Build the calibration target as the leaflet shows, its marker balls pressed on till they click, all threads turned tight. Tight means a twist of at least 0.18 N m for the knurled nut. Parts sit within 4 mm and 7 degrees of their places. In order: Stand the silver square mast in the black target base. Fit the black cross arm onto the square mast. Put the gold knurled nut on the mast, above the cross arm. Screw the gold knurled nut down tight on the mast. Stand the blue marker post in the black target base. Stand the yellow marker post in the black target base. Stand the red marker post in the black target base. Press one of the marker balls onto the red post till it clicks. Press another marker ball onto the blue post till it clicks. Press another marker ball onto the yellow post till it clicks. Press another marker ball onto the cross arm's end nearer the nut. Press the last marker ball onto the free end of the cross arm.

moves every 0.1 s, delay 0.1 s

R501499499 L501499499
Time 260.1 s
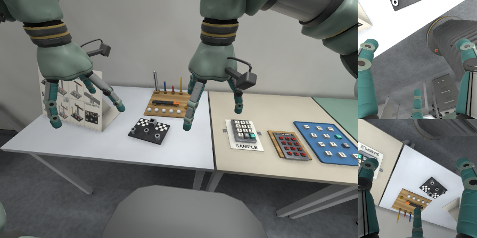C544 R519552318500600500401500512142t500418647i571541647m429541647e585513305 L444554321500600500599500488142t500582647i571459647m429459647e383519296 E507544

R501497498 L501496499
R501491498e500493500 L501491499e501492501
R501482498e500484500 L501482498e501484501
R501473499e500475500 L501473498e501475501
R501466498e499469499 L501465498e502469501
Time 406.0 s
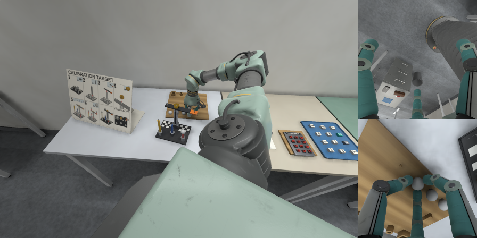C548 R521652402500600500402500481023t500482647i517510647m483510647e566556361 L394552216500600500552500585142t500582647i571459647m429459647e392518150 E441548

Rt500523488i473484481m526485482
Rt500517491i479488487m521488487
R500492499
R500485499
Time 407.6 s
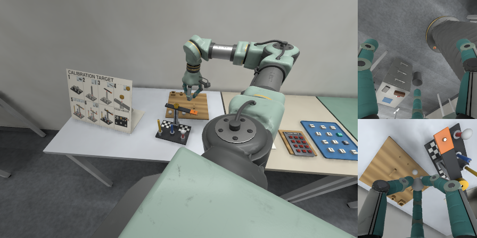C548 R517609388500600501402500480018t500484645i515509645m485509645e579547354 L394552216500600500552500585142t500582647i571459647m429459647e392518150 E441548

R455484445499499500500
R449491451
R451510460
R458529468t500518490i477486485m522487485
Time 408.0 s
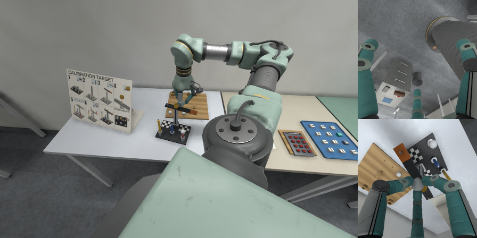C548 R504604371500600501402500479018t500484645i515509645m485509645e574548357 L394552216500600500552500585142t500582647i571459647m429459647e392518151 E441548

R471543478500499500500t500516492i480487487m520488487
R483546486
R492539493t500516492
R497529496t500519490i477486485m523487485
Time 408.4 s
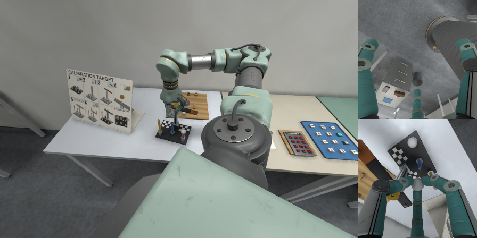C548 R494614363500600500402501478018t500483645i515509645m485509645e564552362 L394552216500600500552500585142t500582647i571459647m429459647e392518150 E441548

R499517498t500516491i480488487m520489487
hold
Rm520489488
hold
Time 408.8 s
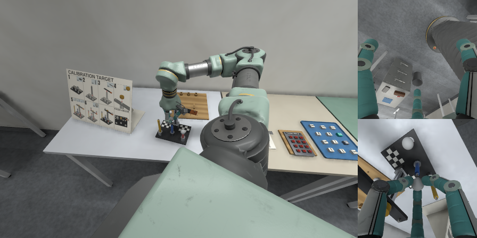C548 R493622362500600500402500478018t500483645i515509645m485509645e562553363 L394552216500600500552500585142t500582647i571459647m429459647e392518150 E441548

R501499499
hold
R501500499
R501504499
R502509499
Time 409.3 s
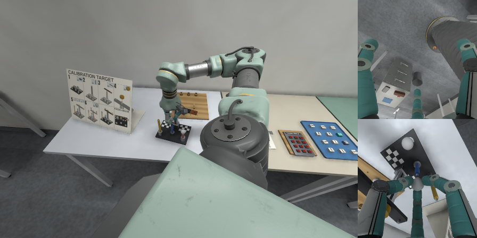C548 R493623362500600500403500478018t500483645i515509645m485509645e563553363 L394552216500600500552500585142t500582647i571459647m429459647e392518150 E441548

R502512499
R502513499
R501511499
R501510499
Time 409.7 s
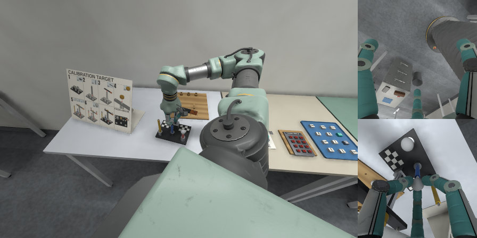C548 R493626362500600500403500478018t500483645i515509645m485509645e563554363 L394552216500600500552500585142t500582647i571459647m429459647e392518150 E441548

hold
hold
hold
hold
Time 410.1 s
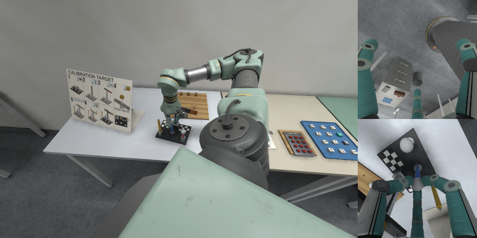C548 R493629362500600500403500478018t500483645i515509645m485509645e562555363 L394552216500600500552500585142t500582647i571459647m429459647e392518150 E441548

R500504499
R500508499
R500512499
R501515499t500519490i477486485m523487485
R502515499t500521489i474485482m525485482
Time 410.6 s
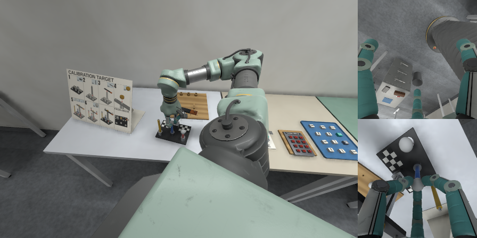C548 R493629362500600501403500478018t500483645i515509645m485509645e562555364 L394552216500600500552500585142t500582647i571459647m429459647e392518151 E441548

R502513500t500523487i471483479m528484480
R502507500
R502501500
R502500500
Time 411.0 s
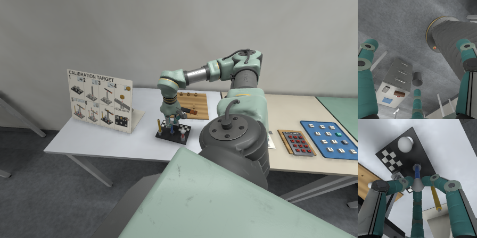C548 R492630363499600501403500478017t500484644i515509644m486509644e561555365 L394553216500600500552500585142t500582647i571459647m429459647e392518152 E441548

hold
hold
hold
hold
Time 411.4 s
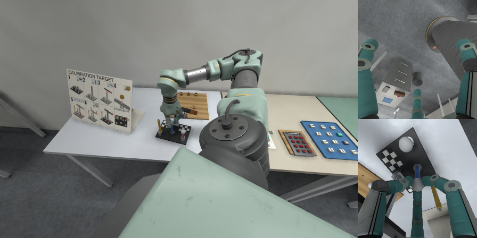C548 R493629362500600500403500478017t500484645i515509645m485509645e562555363 L394552216500600500552500585142t500582647i571459647m429459647e392518151 E441548

hold
R501499499t500518491i477487486m522487486
R501497498t500506497i492495496m508495496
R501496498t500499500i501500500m499500500
R501494499t500498500i501501500m498501500
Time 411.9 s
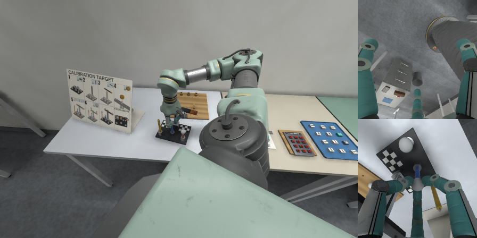C548 R493629362500600500403500478018t500483645i515509645m485509645e562555363 L394552216500600500552500585142t500582647i571459647m429459647e392518151 E441548

R501487499t500497500i502501500m498502500
R501479499t500497500i503502500m497502500
R501466499t500487500i512507500m489507500
R502455501t500479501i519511501m482510501
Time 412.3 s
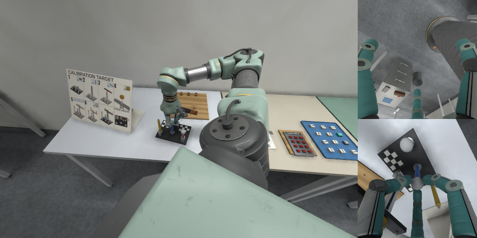C548 R493627362500600500402500478025t500480645i518510646m482511645e562554363 L394552216500600500552500585142t500582647i571459647m429459647e392518150 E441548

R504443504500501500500t500474501i523513501m477513501
R509436509t500481501
R517438518
R526447528
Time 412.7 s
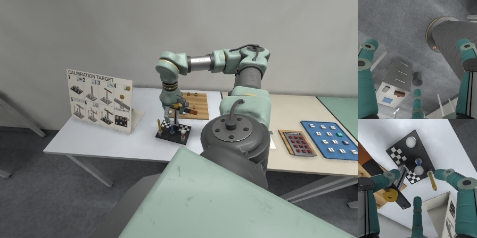C548 R494611363500600501402500478075t500454647i539523647m461523646e565551362 L394552216500600500552500585142t500582647i571459647m429459647e392518150 E441548

R534469538
R539492546500501500500
R540512552e520497489
R536524556e512500494
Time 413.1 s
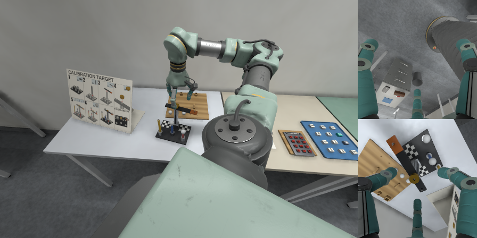C548 R502599374500600500402500479083t500450647i543525647m458525646e571548359 L394552216500600500552500585142t500582647i571459647m429459647e392518150 E441548

R525529559e498504502
R513533558e486507509
R502543548
R497555536501501500500
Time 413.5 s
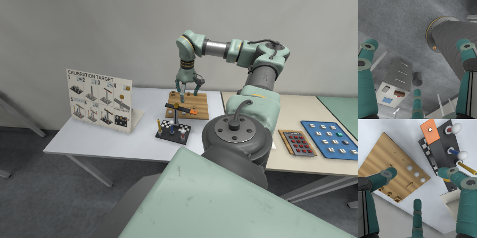C548 R511607392500600500402500479083t500450647i543525647m457525646e573548358 L394552216500600500552500585142t500582647i571459647m429459647e392518150 E441548

R496565522
R497569513
R499564506501501500500
R499555503
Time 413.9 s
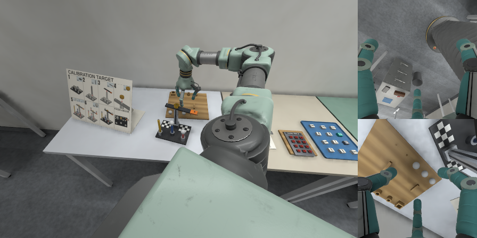C548 R510626401500600500402500480083t500450647i543525647m457525646e567552361 L394552216500600500552500585142t500582647i571459647m429459647e392518150 E441548

R500542500
R500530499
R500517499
hold
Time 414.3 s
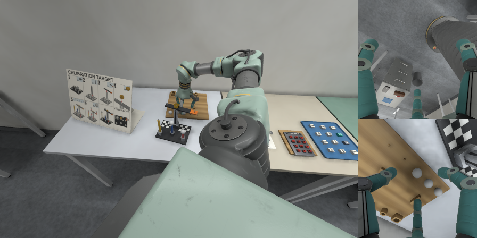C548 R510642402500600500402500481083t500450647i543525647m457525646e563556363 L394552216500600500552500585142t500582647i571459647m429459647e392518150 E441548

hold
hold
hold
R501504498t500504500i496498500m504498500
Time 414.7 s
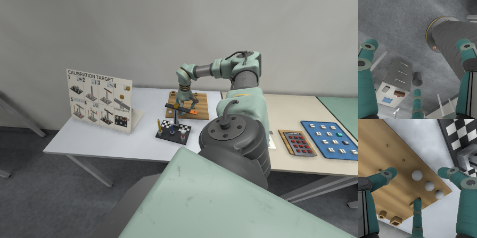C548 R510644402500600500402500481083t500450647i543525647m457525646e562557363 L394552216500600500552500585142t500582647i571459647m429459647e392518150 E441548

R501509499t500512500i490494500m510494500
R501516499t500512500i490494500m510494500
R500519499t500512500i490494500m510494500
R500517499t500512500i490494500m510494500
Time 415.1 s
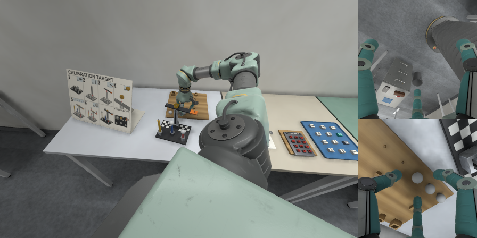C548 R510647402500600500402500481063t500461647i534520647m466520646e561557363 L394552216500600500552500585142t500582647i571459647m429459647e392518150 E441548

R500513498t500512500i489494500m510494500
R500507499t500513500i489494500m510494500
Rt500513500i489494500m510494500
Rt500511500i489494500m510494500
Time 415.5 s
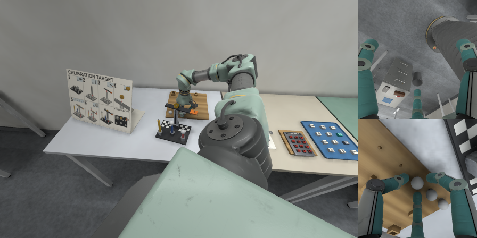C548 R510652402500600500402500481035t500476647i522513647m477513646e560559364 L394552216500600500552500585142t500582647i571459647m429459647e392518150 E441548

Rt500506500i495497500m509495500
Rt500501500i495497500m504498500
Rt500503498i497498498m501499499
Rt500512494i486491492m512493493
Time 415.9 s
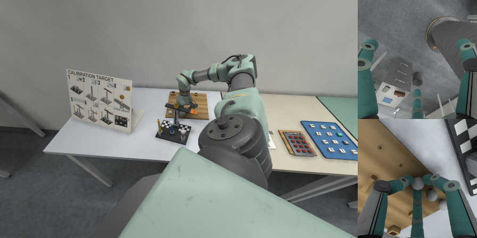C548 R510652402500600500402500481021t500482648i517510648m484509647e559560364 L394552216500600500552500585142t500582647i571459647m429459647e392518150 E441548

R500498499t500520490i477486485m522488486
R501492499t500518492i480488488m519489489
R500485498t500518491i478487487m520488488
R500473498i478487486m520488487
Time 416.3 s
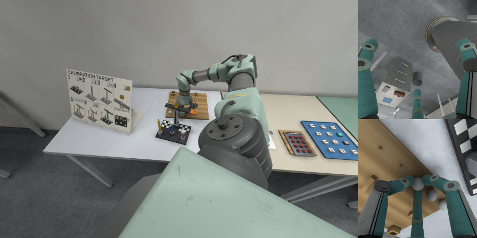C548 R510651402500600500402500481018t500484646i515509647m485509646e559560364 L394552216500600500552500585142t500582647i571459647m429459647e392518150 E441548

R500463498i478486486
R499450498m521488487
R497440497
R494433495
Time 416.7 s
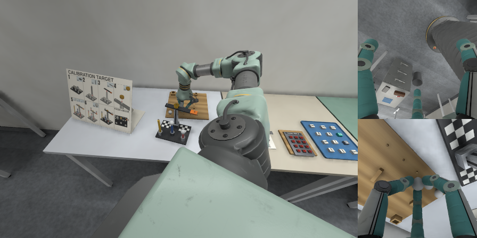C548 R510640402500600500402500481018t500484646i515509647m485509646e562556363 L394552216500600500552500585142t500582647i571459647m429459647e392518150 E441548

R490431492500499500500t500519490i476485485m522487486
R483432489t500521488i474484482m525485483
R475436485t500522488
R463448478499499500500
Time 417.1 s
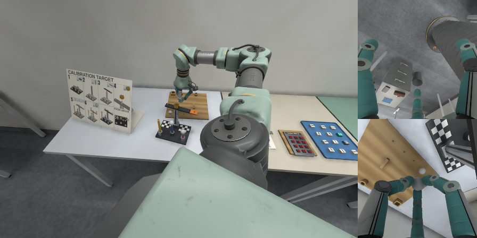C548 R506620400500600501402500480018t500484646i515509646m485509646e565552362 L394552216500600500552500585142t500582647i571459647m429459647e392518150 E441548

R454461471e471499512 Le499501501
R450473463
R450479456
R456483448500499500500
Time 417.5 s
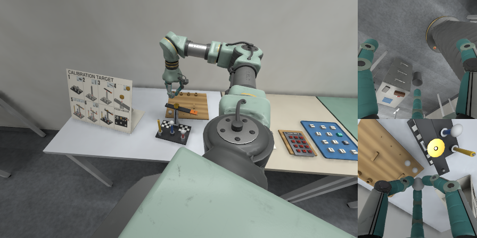C548 R492608392500600500402500479018t500485646i515510646m485509646e559552364 L394552216500600500552500585142t500582647i571459647m429459647e392518150 E441548

R462486442
R469492439
R474502439500499500500
R481516449
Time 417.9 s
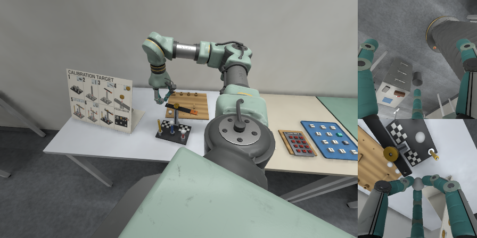C548 R480604375500600500402500479018t500485646i515510646m485509646e551552367 L394552216500600500552500585142t500582647i571459647m429459647e392518150 E441548

R488526463
R494528478
R498524489
R500515495
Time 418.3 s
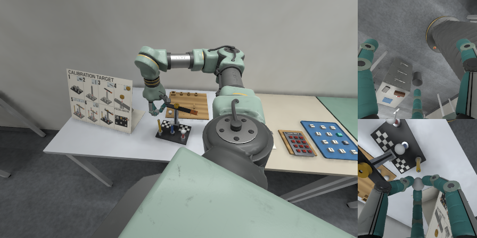C548 R476612364500600500402500478018t500485646i515510646m485509646e547555368 L394552216500600500552500585142t500582647i571459647m429459647e392518150 E441548

R500508498500499500500
hold
hold
hold
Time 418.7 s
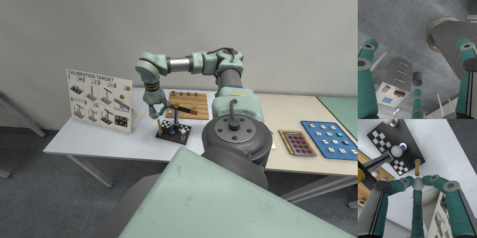C548 R476615363500600500403500477018t500485646i515510646m485509646e546556368 L394552216500600500552500585142t500582647i571459647m429459647e392518150 E441548

Rt500520488i475483482
R501499499
R502503499
R503508500t500521488i474483481m526485482
R502512500t500522488i472482480m527484481
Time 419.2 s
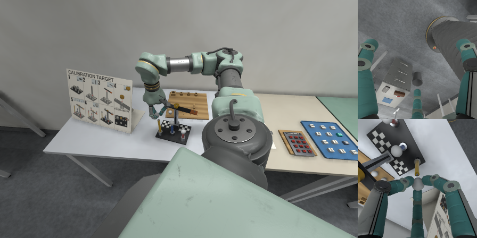C548 R476615363500600500403500477018t500485646i515509646m485509646e546557368 L394552216500600500552500585142t500582647i571459647m429459647e392518150 E441548

R502513500t500523487i472482479m527484480
R501512500
R501509499m527484481
R500506499i472482480
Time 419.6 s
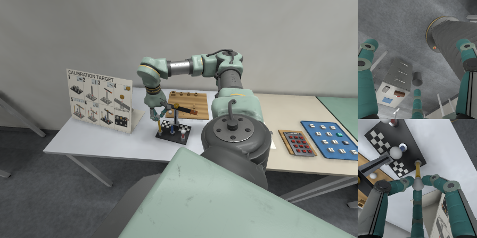C548 R477619363500600500403500477018t500485646i515509646m485509646e547558368 L394552216500600500552500585142t500582647i571459647m429459647e392518150 E441548

hold
hold
hold
R501504499
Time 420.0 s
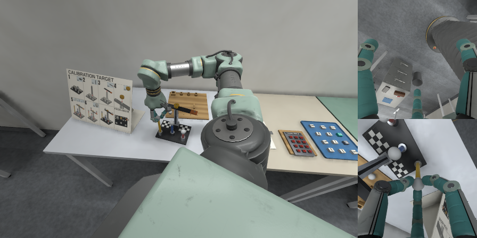C548 R476621363500600500403500477018t500485646i515509646m485509646e547558368 L394552216500600500552500585142t500582647i571459647m429459647e392518150 E441548

R501508499
R501512499
R502516499
R502516500i471483479m527484481
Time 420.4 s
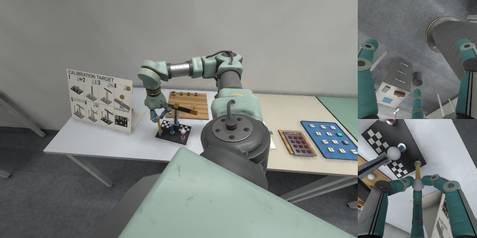C548 R476621364500600501403500477017t500485646i515509646m485509645e547559368 L394552216500600500552500585142t500582647i571459647m429459647e392518151 E441548

R502514500t500524486i470482478m528483480
R503508500t500525485i469482477m529483479
R503502500i469481477m529482478
R503501500m530482478
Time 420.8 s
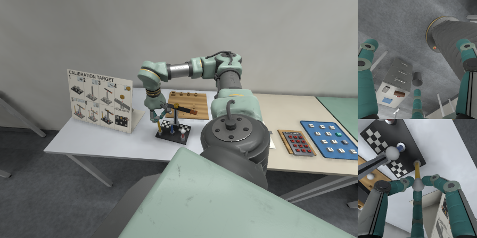C548 R476622364499600501403499477017t500485646i515509646m485509645e546559369 L394552216500600500552500585142t500582647i571459647m429459647e392519152 E441548

hold
hold
hold
hold
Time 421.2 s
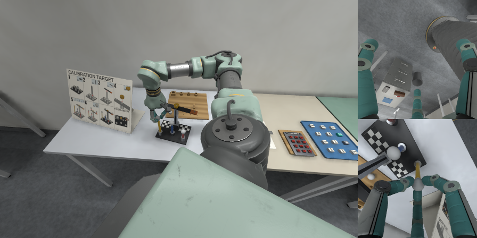C548 R476621364500600500403500477017t500485646i515509646m485509645e547559368 L394552216500600500552500585142t500582647i571459647m429459647e392518151 E441548

hold
R501500499t500520489i475485484m523486485
R501498498t500507497i491494496m509495496
R501496498t500499500i501500500m499500500
R500494499t500498500i502501500m499501500
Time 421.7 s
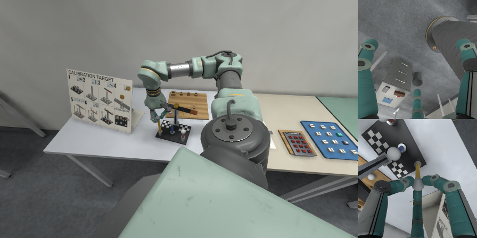C548 R476621363500600500403500477018t500484646i515510646m485509646e547559368 L394552216500600500552500585142t500582647i571459647m429459647e392518151 E441548

R500488499t500497500i502502500m498501500
R500479500t500497499i503502499m497502499
R501467502t500487500i510506500m489506500
R501458507500501500500t500480500i517509500m482510501e498483502
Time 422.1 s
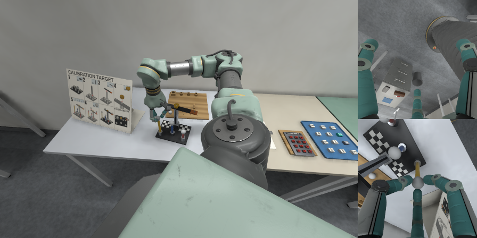C548 R476619363500600500403500477025t500481646i518511647m482511646e547558368 L394552216500600500552500585142t500582647i571459647m429459647e392518150 E441548

R501452519t500474500i522512500m477513501
R500453533t500480500i518510500
R500466547500501500500t500488500i511506500m489506500
R501483558
